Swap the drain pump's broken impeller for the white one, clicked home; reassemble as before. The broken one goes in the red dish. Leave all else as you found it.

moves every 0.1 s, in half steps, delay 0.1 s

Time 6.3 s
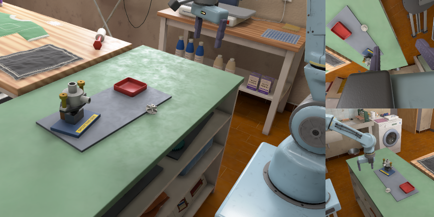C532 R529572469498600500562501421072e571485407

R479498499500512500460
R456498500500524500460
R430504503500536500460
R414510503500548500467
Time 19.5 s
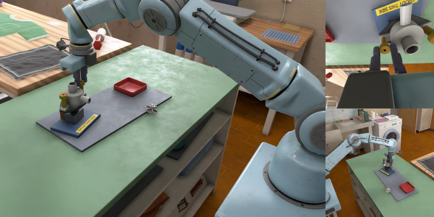C532 R445616469500600500470500405022e505540419

R492502499500392500500
R492502496500392500500
R493502495500392500500
R495502494499394498500
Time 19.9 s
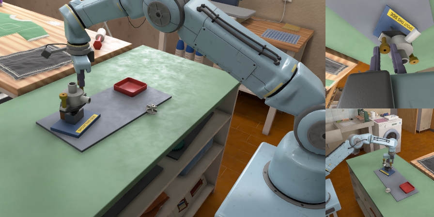C532 R443616469500600500538500408022e507540424

R494502492499392498500e512502524
R498502491500392500500e512496524
R498502491500394500500e512496518
R500502490499392498500
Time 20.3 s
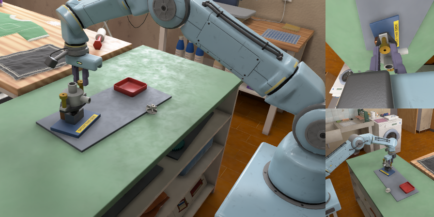C532 R442616467500600500596500473022e509539428

R502502490499394498500
R505502491500394500500
R506502492500394500500
R508502494499394498500
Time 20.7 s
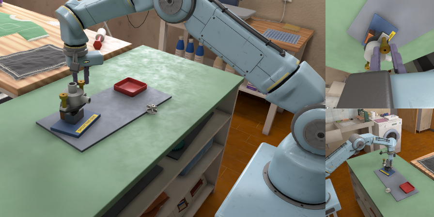C532 R442615465500600500586500550022e512538432

R508502494500394500500
R509502495500394500500
R510502497500394500500
R510502500500394500500
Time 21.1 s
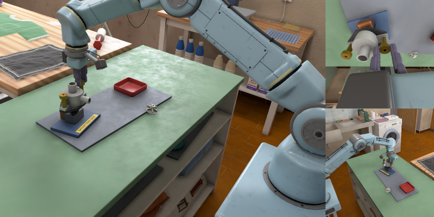C532 R444615464500600500524500597022e515536435

R510502502500394500500
R510502502500394500500
R508502504500392500500
R508502506500396500500
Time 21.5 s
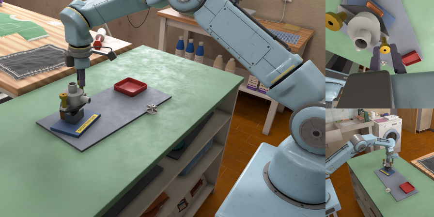C532 R446615464500600500456500590022e518536440

R505502506500398500500
R504502507500398500500
R504502507500398500500
R501504507499398498500e511518527
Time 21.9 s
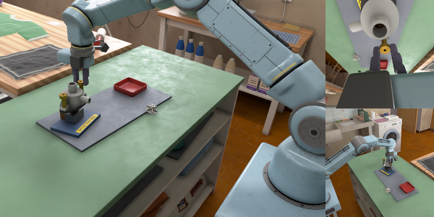C532 R447615466500600500403500524022e521537444

R498504507499398498500e514532540
R498504507499408498500e513534538
R498504504499424498500
R498504501499450498500
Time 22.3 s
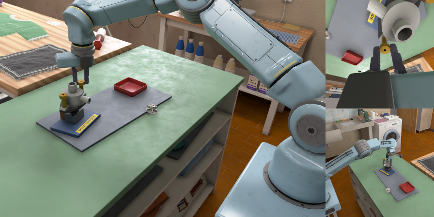C532 R447615468500600500408500461022e524541451

R500504500499478498500
hold
hold
R500500500500500500500
hold
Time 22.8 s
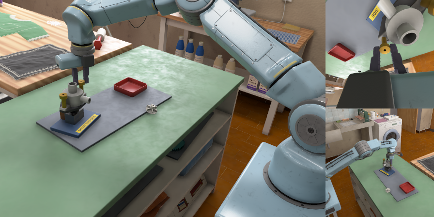C532 R446615468500600500419500441022e524543452

hold
hold
R502502499500504500510
R504502499499510498506
R506502498499528498500
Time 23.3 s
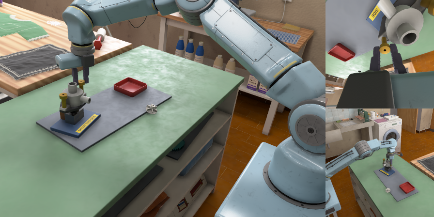C532 R446615468500600500419500441022e524542452

R506502498500550500500
R505502493500578500500e491474474
R502500490500596500500e479464452
R498496488501602502500e481468454
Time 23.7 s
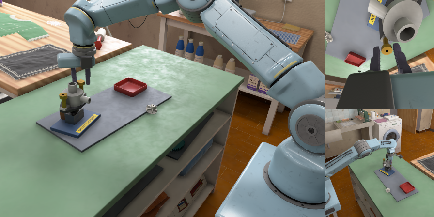C532 R448616467501600499403500475028e524540450

R498498488501604502500
R497500490500604500500
R493500488500606500500
R491500492500608500500
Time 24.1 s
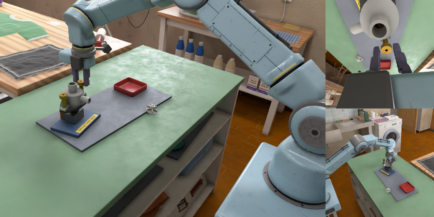C532 R448616465500600500408500540028e520535442

R489500493500606500500
R489500496502604499500
R487500497502606499500
R489500499500606500500
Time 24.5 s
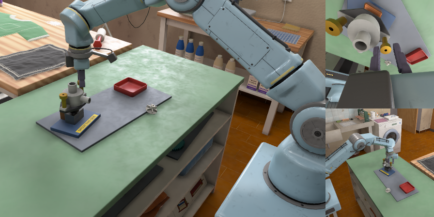C532 R445616463500600500475500597028e517534436

R488500502500608500500
R489500506500608500500
R489500506500606500500
R492500509500606500500
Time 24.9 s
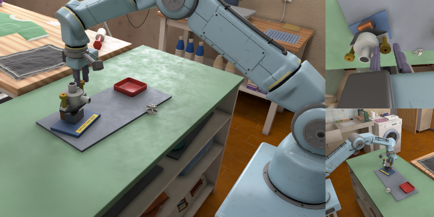C532 R443616464500600500553500585028e512536431

R493500511500606500500
R496500511500606500500
R497500513500608500500
R502500512500604500500
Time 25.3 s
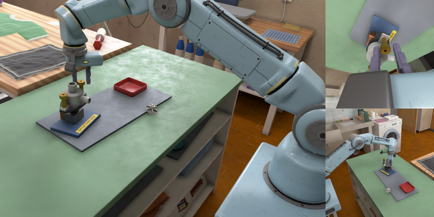C532 R441616466500600500598500521028e509539427

R503500513500604500500
R504500512500608500500e494506492
R508502509500606500500
R509500508500606500500
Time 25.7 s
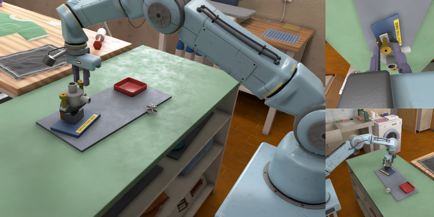C532 R442615468500600500588500453028e507541425

R509500505500608500500
R511500504500606500500
R513500503500604500500
R513500500500606500500
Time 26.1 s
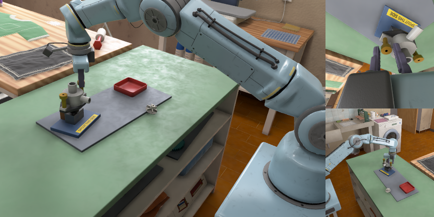C532 R443616469500600500528499404028e505541421

R510500497500604500500
R509498495500588500500
R505498493500566500500
R502500496500538500500
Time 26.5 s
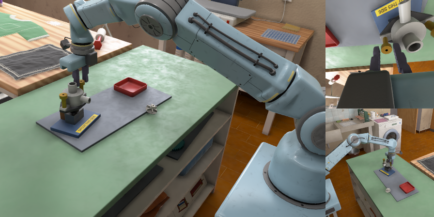C532 R446616469500600499447499415028e503541416

hold
hold
R500500500502500499500
hold
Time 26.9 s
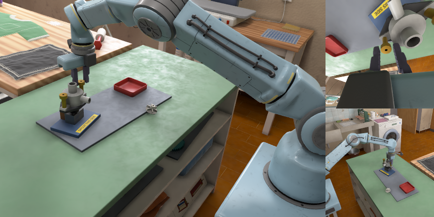C532 R446616469500600499433499426028e502542414

hold
hold
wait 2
R499500498
hold
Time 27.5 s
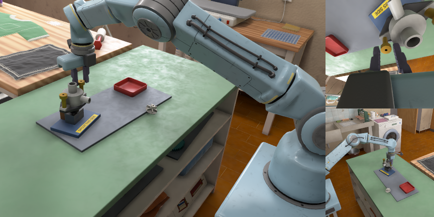C532 R446616469501600500433500426028e502542414

hold
hold
R499502498498498501490
R497502497498492501500
R497500500501472502500
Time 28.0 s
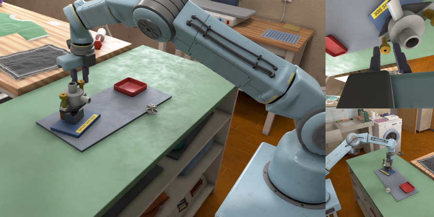C532 R446616468500600499434500425025e502542414

R496500501501448502500
R494500502500424500492
R491500502500404500500
R492500499500394500500
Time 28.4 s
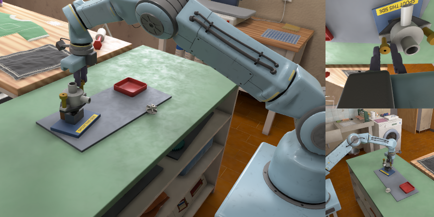C532 R445616469500600500474500404022e503541417

R490500498500392500504
R492500496500392500500
R492500494500394500500
R494500492500394500500
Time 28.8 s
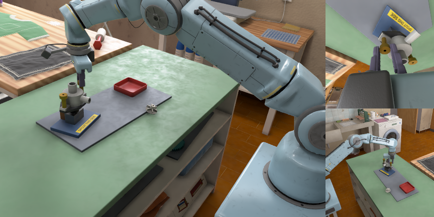C532 R443616468500600500551500414022e506540422

R495500491500394500500
R497500490500394500500
R500502490500394500500
R501502489500394500500
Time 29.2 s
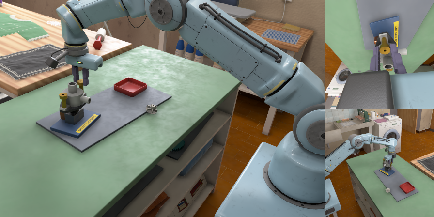C532 R442616467500600499597500477022e508540426

R502502490500394500500
R505502491500396500500
R505502491500394500500
R506502492500394500500
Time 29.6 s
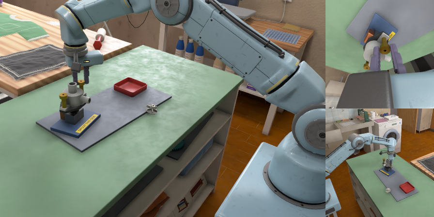C532 R442615465500600499584500554022e510538429

R509502492500394500500
R509502495500394500500
R510502497500392500500
R510502500500396500500
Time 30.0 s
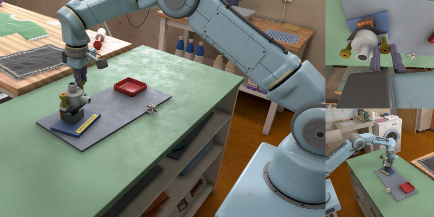C532 R444615463500600500520500598022e514536433

R511502501500394500500
R510502502500394500500
R508502504500394500500
R508500506500394500500
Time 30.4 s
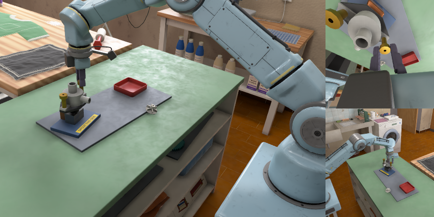C532 R446615464500600500444500583022e517535437

R506500508499394498500
R505500509499398498500
R502498509498400501500e514510527
R501496507498398501500e516512529
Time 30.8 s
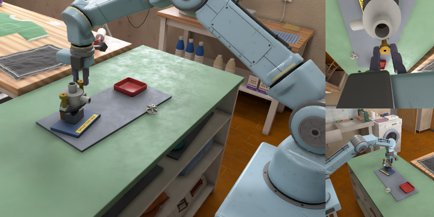C532 R447615466500600500402500518022e520536442

R499496508500400500500e516522536
R498498507500412500500e515528537
R497498505497432500500
R497498503497460500500
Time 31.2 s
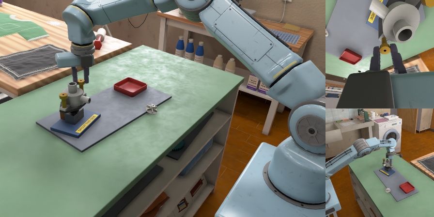C532 R447615468500600500413500451022e523540449

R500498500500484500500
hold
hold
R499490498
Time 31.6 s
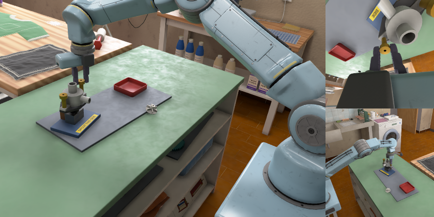C532 R447615468500600500419500441022e524541450

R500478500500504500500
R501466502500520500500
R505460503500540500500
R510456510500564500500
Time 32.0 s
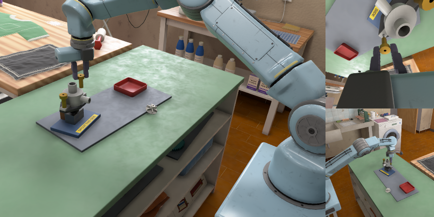C532 R447609468500600500414500450023e524539449

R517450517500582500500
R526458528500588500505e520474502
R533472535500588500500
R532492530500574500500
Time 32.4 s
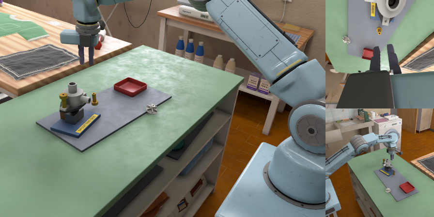C532 R450601471500600500400500499016e527533448

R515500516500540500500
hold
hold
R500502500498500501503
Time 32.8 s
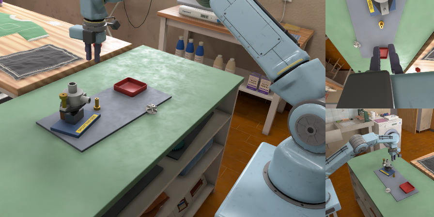C532 R454600476500600499406500533018e530531449

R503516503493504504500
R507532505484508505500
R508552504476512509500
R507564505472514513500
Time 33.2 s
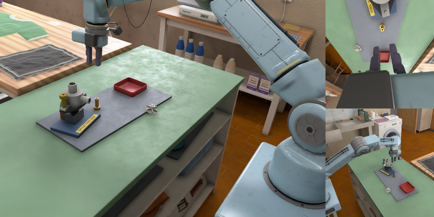C532 R455604476497600491407500537021e531533452

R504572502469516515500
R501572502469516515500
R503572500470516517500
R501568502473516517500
